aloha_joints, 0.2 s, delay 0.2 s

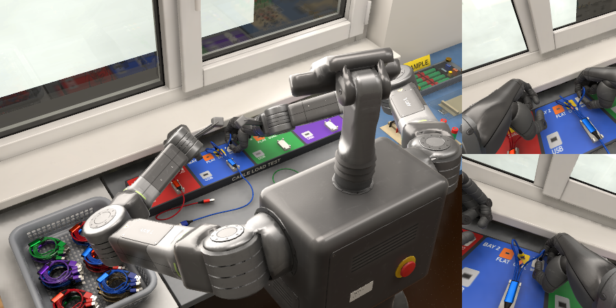R joints 85 36 -108 86 33 -35 100, 619 -125 31, 14 35 -93, 99 -12 10, 0, tips 18 39 106, 19 53 108, 7 45 63, -10 43 56, -22 41 51. L joints 67 24 -75 86 31 -50 77, 610 -7 81, 13 -41 -90, -99 1 -15, 5, tips 17 -32 106, 18 -61 108, 7 -43 74, -10 -40 66, -21 -39 59. Torso joints 244. Base. Camera -482 551 1160, 64 -39 -67, -52 -85 0
[1.169, 0.414, -1.312, 1.502, 0.538, -0.881, 1.344, 0.05, 0.017, -0.032, 0.106, 0.018, -0.061, 0.108, 0.007, -0.043, 0.074, -0.010, -0.040, 0.066, -0.021, -0.039, 0.059, 1.478, 0.629, -1.892, 1.496, 0.577, -0.603, 1.744, 0.00, 0.018, 0.039, 0.106, 0.019, 0.053, 0.108, 0.007, 0.045, 0.063, -0.010, 0.043, 0.056, -0.022, 0.041, 0.051, 0.244, 0.000, 0.000, 0.000]

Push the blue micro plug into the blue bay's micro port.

[1.170, 0.412, -1.312, 1.500, 0.540, -0.880, 1.342, 0.05, 0.018, -0.032, 0.106, 0.018, -0.061, 0.108, 0.007, -0.044, 0.074, -0.010, -0.040, 0.066, -0.021, -0.039, 0.059, 1.465, 0.622, -1.894, 1.488, 0.564, -0.609, 1.744, 0.00, 0.022, 0.065, 0.084, 0.026, 0.028, 0.086, 0.007, 0.045, 0.063, -0.011, 0.043, 0.056, -0.021, 0.041, 0.051, 0.243, 0.000, 0.000, 0.000]
